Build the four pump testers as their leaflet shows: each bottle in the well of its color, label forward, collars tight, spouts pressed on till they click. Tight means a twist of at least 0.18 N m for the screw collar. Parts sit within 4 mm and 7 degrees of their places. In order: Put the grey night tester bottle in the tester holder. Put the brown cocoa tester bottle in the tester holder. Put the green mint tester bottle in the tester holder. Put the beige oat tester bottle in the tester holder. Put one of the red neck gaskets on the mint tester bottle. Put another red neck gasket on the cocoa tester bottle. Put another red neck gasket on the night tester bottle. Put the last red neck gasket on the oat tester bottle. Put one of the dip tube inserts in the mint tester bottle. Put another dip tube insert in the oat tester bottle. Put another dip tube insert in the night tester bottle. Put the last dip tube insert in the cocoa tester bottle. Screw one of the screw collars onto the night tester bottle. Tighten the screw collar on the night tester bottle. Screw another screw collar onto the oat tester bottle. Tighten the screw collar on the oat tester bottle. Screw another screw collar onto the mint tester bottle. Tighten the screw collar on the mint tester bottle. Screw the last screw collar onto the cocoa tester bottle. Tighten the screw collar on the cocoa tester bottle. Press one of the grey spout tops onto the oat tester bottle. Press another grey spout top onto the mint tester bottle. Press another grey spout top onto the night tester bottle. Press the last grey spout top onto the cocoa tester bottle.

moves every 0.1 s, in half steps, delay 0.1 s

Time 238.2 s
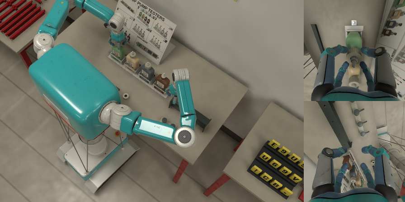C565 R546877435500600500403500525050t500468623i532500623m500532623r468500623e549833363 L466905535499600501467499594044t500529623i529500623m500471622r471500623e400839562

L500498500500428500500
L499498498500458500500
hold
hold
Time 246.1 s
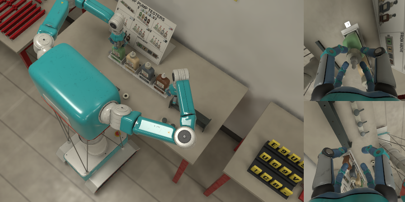C565 R545877435500600500403500525050t500468623i532500623m500532623r468500623e549832363 L466905535500600501517499598044t500529623i529500623m500471623r471500623e400839562

L499498498502414499500
L499498498502442499500
L500496500500474500500
hold
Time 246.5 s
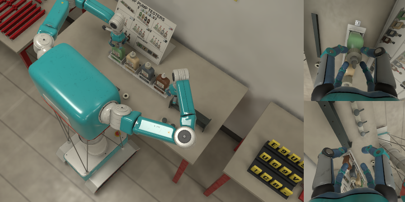C565 R546877435500600500403500525050t500468623i532500623m500532623r468500623e549832363 L466905534499600501463499593044t500529623i529500623m500471623r471500623e400839562

L497498499
hold
Lt500495500i495500500m500504500r505500500
hold
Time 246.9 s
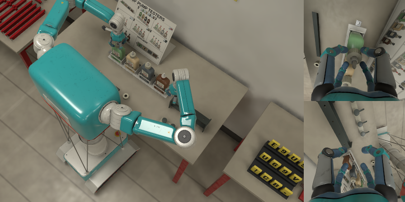C565 R546877435500600500403500525050t500468623i532500623m500532623r468500623e549832363 L466905534499600501463499593044t500529623i529500623m500471623r471500623e400840562

Li495500500m500504500r505500500
Lt500495500i495500500m500504500r505500500
Lt500495500i495500500m500504500r505500500
Lt500499500i495500500m500504500r505500500
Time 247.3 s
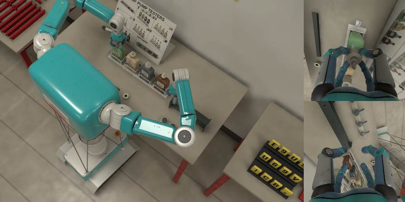C565 R546877435500600500403500525050t500468623i532500623m500532623r468500623e549832363 L466905535499600501463499593034t500523623i524500623m500476623r477500623e400840562

Lt500501500i500500499m500502501r501500500
Lt500494497i491500496m500507497r509500496
Lt500487494i483500492m500515493r517500492
Lt500485494i480500491m500518491r519500490
L500498500500514500500t500489496i484500493m500513494r515500493
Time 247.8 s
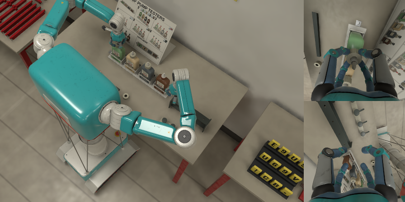C565 R546877435500600500403500525050t500468623i532500623m500532623r468500623e549832363 L466905535499600501463499593030t500522623i523500623m500478623r479500623e400840562

L500498500500542500500m500513494
L499498498500570500500
L499500498500592500500e498498501
L497498499499606498500
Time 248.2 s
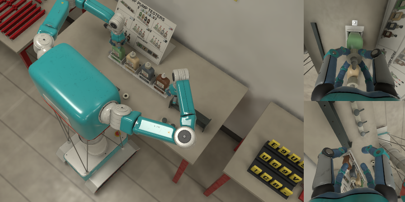C565 R546877435500600500403500525050t500468623i532500623m500532623r468500623e549832363 L466906535499600501500499600030t500521623i522500623m500478622r479500623e401840562

L497498499497610499500t500489495i483500493m500514494r516500493
L499498498498610501500i484500493m500513494r515500493
L499498498500612500500
L499498498500612500500
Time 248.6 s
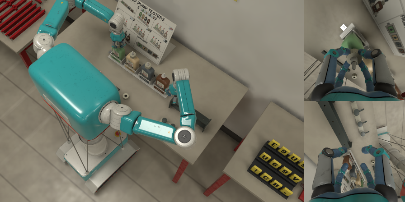C565 R545877435500600500403500525050t500468623i532500623m500532623r468500623e549832363 L466906535500600500565500576030t500521623i522500623m500478622r479500623e400840563

L500498500498612501500
L500498500498612501500e501498502
L499498498498610501500
L497498499500612500500
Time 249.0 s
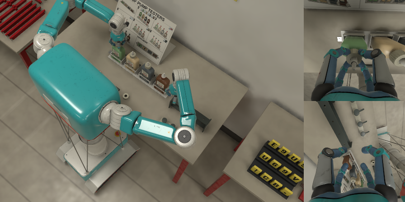C565 R545877435500600500403500525050t500468623i532500623m500532623r468500623e549832363 L466906535500600500600500494030t500521623i522500623m500478622r479500623e400840563

L497498499499612498500
L498498501497610499500
L500498500498612501500
L500498500500612500500i483501493m500515494r516501493
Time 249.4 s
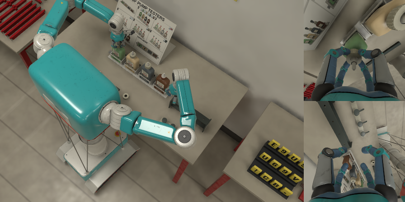C565 R545877435500600500403500525050t500468623i532500623m500532623r468500623e549832363 L466906535501600500571499429030t500521623i522500623m500478622r479500623e399841563

L499498498500612500500t500487494i481501491m500517492r518501491e504496500
L499498498498612501500t500486494i480501491m500519491r521501490
L500498500498612501500t500485493i478501489m500521489r521501489
L500498500500604500500i479501490m500521490r521501489
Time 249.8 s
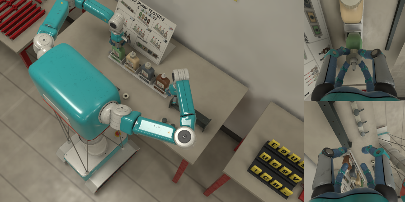C565 R545877435500600500403500525050t500468623i532500623m500532623r468500623e549833363 L466906534500600499498499400029t500520623i522500623m500477622r479500623e400841563

L500498500500588500500i479501490r521501489
L502498499500562500500
L502498499500530500500
hold
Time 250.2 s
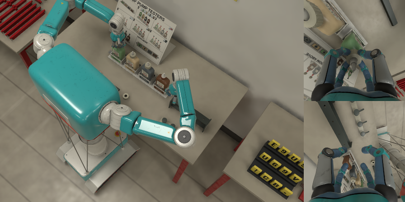C565 R545877435500600500403500525050t500468623i532500623m500532623r468500623e549832363 L466906534499600500441499419029t500520622i521500623m500477623r479500623e400841563

hold
R488508507500494500500 L500498500t500490496i484500493m500517493r517500493
R475522518500484500500 Lt500497499i494500498m500506498r506500498
R457538532500470500500 Lt500501500i501500500m500499500r499500500
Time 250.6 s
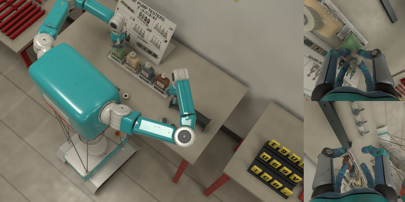C565 R545877435500600500403500523050t500468623i532500623m500532623r468500623e549833363 L466906534499600500439499421029t500520623i521500623m500477623r479500623e400841562

R443552542500456500500 L500498500500504500500t500502500i502500500m500498500r498500500
R430562547500442500500 Lt500502500i503500500m500496500r497500500
R422566548500434500500 L498494501t500503500i504500500m500496500r497500500
R418568547500426500500 L497478499t500509500i508500500m500492500r492500500
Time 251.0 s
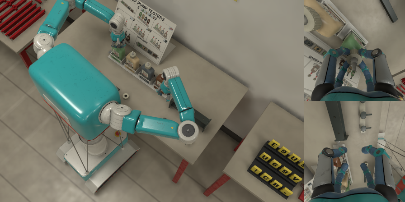C565 R531890445500600500401500486050t500468623i532500623m500532623r468500623e555845379 L466906535499600500438499422035t500523623i524500623m500474623r475500623e400841563

R416568544500422500500 L497458499500498500500t500508500m500495500r493500500
R413568541502418499500 L486438503500490500500r495500500
R411568537502416499500 L470428512500478500500
R411568535502416499500 L439432526500462500500m500499500e431454510
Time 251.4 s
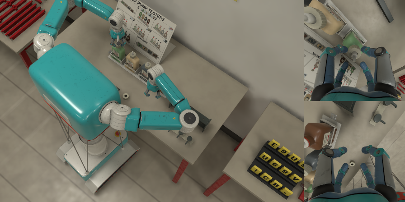C565 R516904454500600500421500439050t500468623i532500623m500532623r468500623e555855393 L465898535499600500440499420048t500531623i530500623m500469623r469500623e399837563

R409568531500420500500 L412444539500450500500
R408568528500424500500 L395454546500442500500
R409568525502428499500 L390462548500438500500
R414566521502438499500 L390466548500436500500
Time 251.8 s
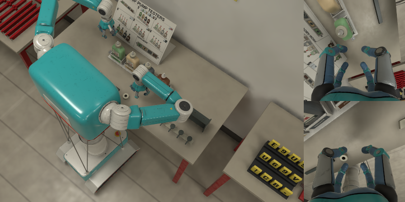C565 R494921461500600499476499403050t500468623i532500623m500532623r468500623e547870416 L446885544500600500476500403049t500531623i531500623m500468623r469500623e372827564

R422560516500448500500 L392466547501438502500
R442548510500464500500 L399468544501446502500
R463536504502478499500 L408472540501456502500
R483520500 L432478529500472500500
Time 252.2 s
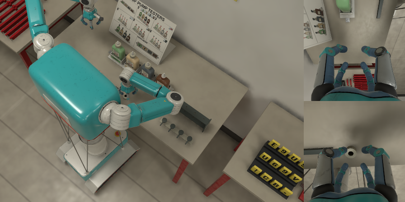C565 R480932465500600499508499400050t500468623i532500623m500532623r468500623e541876425 L426879554500600500515500401050t500531623i531500623m500468623r468500623e353824560

L455484518500484500500
L480490508
R500498500 L494496502501498502500
L500498500
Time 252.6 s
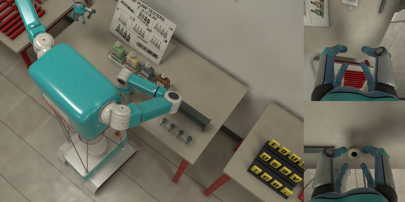C565 R478935465500600500512500401050t500468623i532500623m500532623r468500623e539878427 L415876558500600500529500404050t500531623i531500623m500468623r468500623e342822555

hold
hold
R497514499500498500500
R497530499
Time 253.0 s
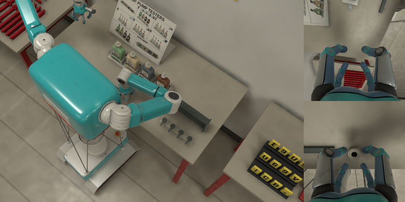C565 R478935465500600500512500401050t500468623i532500623m500532623r468500623e539878427 L415876558500600500529500404050t500531623i531500623m500468623r468500623e343822555

R499532498
R499524498
R499512498
hold
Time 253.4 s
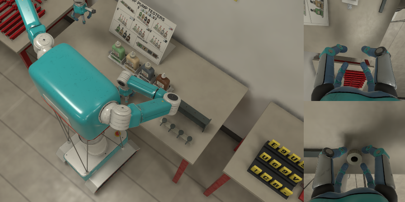C565 R478942465500600500513500401050t500468623i532500623m500532623r468500623e538881426 L415876558500600500529500404050t500531623i531500623m500468623r468500623e343822555

R499498498498500501500
hold
R500498500
Rt500504500i496500500m500496500r504500500
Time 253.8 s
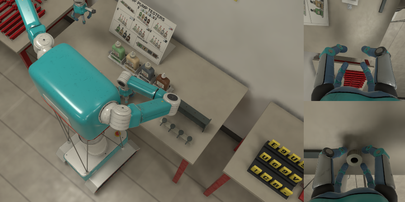C565 R478942465500600499513499401050t500468623i532500623m500532623r468500623e538881426 L415876558500600500529500404050t500531623i531500623m500468623r468500623e343822555

Rt500505500i495500500m500495500r505500500
Rt500505500i495500500m500495500
Rt500505500i495500500m500495500r505500500
Rt500505500i495500500m500495500r505500500
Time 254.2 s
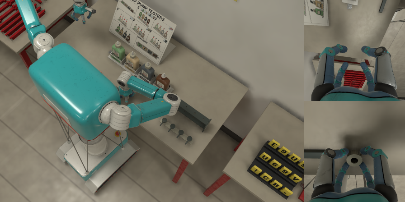C565 R478942465500600499513499401041t500473623i527500623m500528623r472500623e538881426 L415876558500600500529500404050t500531623i531500623m500468623r468500623e343822555

Rt500505500i495500500m500495500r505500500
Rt500505500i495500500m500495500r505500500
Rt500503500i495500500m500497500r505500500
Rt500503499i496500499m500496499r503500499
Rt500507497i490500496m500490496r509500496
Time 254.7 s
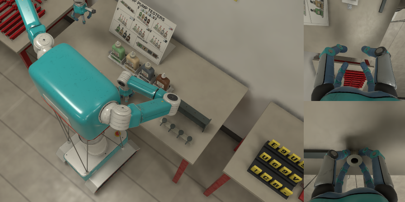C565 R478942465500600499513499401033t500478624i523500624m500524624r477500624e538881426 L415876558500600500529500404050t500531623i531500623m500468623r468500623e343822555

Rt500511495i484500493m500484493r515500493
Rt500512494i483500492m500482492r517500492
R499496498m500483492r516500493
R500484500
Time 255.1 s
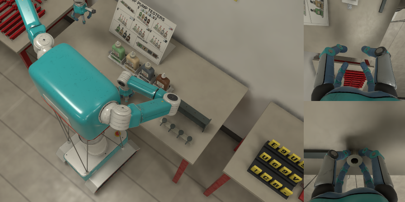C565 R478942465500600499513499401030t500479623i522500623m500522623r478500623e538881426 L415876558500600500529500404050t500531623i531500623m500468623r468500623e343822555

R505468502
R517448504502502499500e516476496
R532428509500504500500
R548414513500506500500
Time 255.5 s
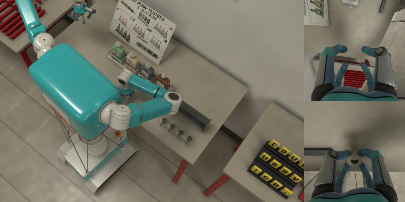C565 R480934465500600500512500401030t500479623i521500623m500522623r478500623e541876425 L415877558500600500529500404050t500531623i531500623m500468623r468500623e343822555

R561404519500508500500
R571404522500512500500
R578406523500512500500
R580408524500512500500
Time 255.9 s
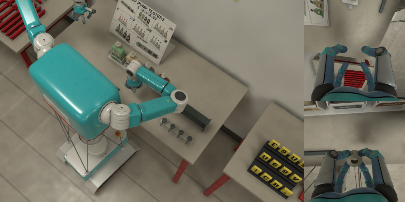C565 R492917469500600500506500400030t500479623i521500623m500522623r478500623e547864422 L415876558500600500529500404050t500531623i531500623m500468623r468500623e343822555

R582410523500512500500
R585414525500512500500
R588422526500512500500
R592434526500512500500
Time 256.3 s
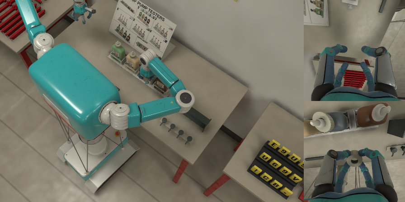C565 R510898475499600500497500400030t500479623i521500623m500522623r478500623e552851415 L415876558500600500529500404050t500531623i531500623m500468623r468500623e343822555

R592448526500510500500
R573468523499506498500
R551484514
R526494507
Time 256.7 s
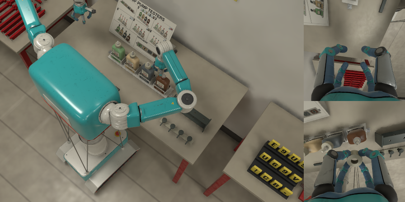C565 R530887481499600499490499401030t500479623i521500623m500522623r478500623e553844413 L415876558500600500529500404050t500531623i531500623m500468623r468500623e343822555

R510498503
R500500500502502499500
hold
hold
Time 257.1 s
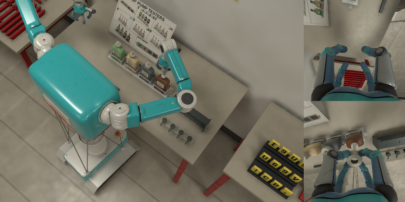C565 R533887481500600500489500401030t500479623i521500623m500522623r478500623e553844413 L415876558500600500529500404050t500531623i531500623m500468623r468500623e343822555

hold
R500510500t500513494i480500490m500480491r519500491
R500524500i480500489m500479490r520500490
R500532500t500514493
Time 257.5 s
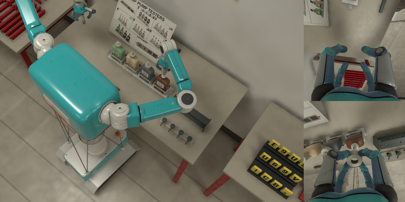C565 R533890481500600500489500401030t500479623i521500623m500522623r478500623e553846412 L415876558500600500529500404050t500531623i531500623m500468623r468500623e343822555

R500534500498500501500
R500536500
R500538500
R499534498
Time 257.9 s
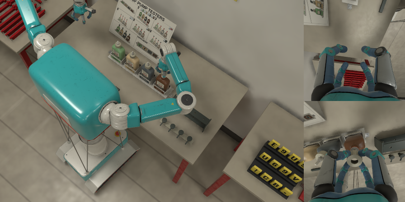C565 R533898482499600499489499401029t500479623i521500622m500522623r478500622e553850413 L415876558500600500529500404050t500531623i531500623m500468623r468500623e343822555

R499530498500502500500
R499518498502522499500
R499510498502544499500
R499508498500564500500
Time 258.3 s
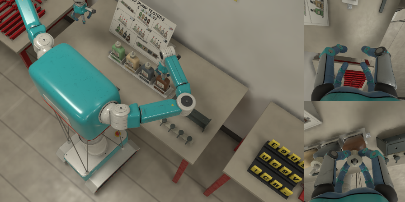C565 R533903481500600500473500404029t500479623i521500622m500522623r478500622e553853412 L415876558500600500529500404050t500531623i531500623m500468623r468500623e343822555

R499508498500578500500
R499512498500588500500
R499516498500598500500
R499514498498608501500
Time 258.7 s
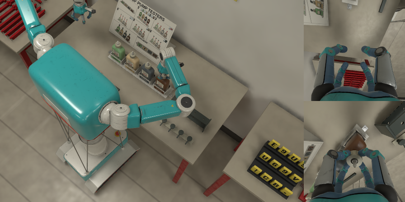C565 R533905481500600500421500439029t500479623i521500622m500522622r479500622e552855412 L415876558500600500529500404050t500531623i531500623m500468623r468500623e343822555

R499510498499614503500
R501506497500618500500
R501504497500620500500
R499498498500618500500e499504498
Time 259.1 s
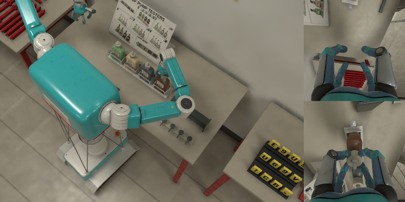C565 R533906481500600500402500520029t500479622i521500622m500522623r478500622e552858411 L415876558499600500529500404050t500531623i531500623m500468623r468500623e343822555

R497498499500618500500
R499498498500620500500
R499498498501620502500
R499498498501618502500
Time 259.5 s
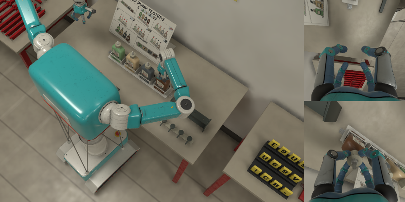C565 R533906481500600500444500583029t500479622i521500622m500522623r478500622e552859411 L415876558500600500529500404050t500531623i531500623m500468623r468500623e343822555

R497498499500618500500
R497498499500620500500
R498498501500620500500
R500498500501618502500
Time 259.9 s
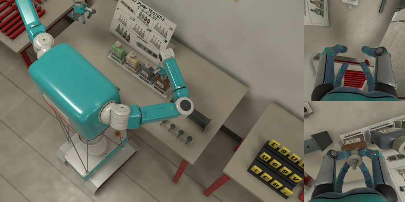C565 R533906481501600500538500593029t500479622i521500622m500522623r478500622e551863412 L415876558500600500529500404050t500531623i531500623m500468623r468500623e343822555

R500498500501620502500e498508501
R500498500500620500500e503490501
R498498501500618500500
R499498498500618500500e498504501
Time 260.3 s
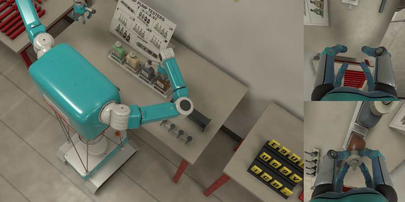C565 R533906481501600499592499540029t500479622i521500622m500522623r478500622e551863412 L415876558500600500529500404050t500531623i531500623m500468623r468500623e343822555

R499498498500618500500
R500498500500620500500e502492499
R498500501500616500500
R500498500500598500500e500502500
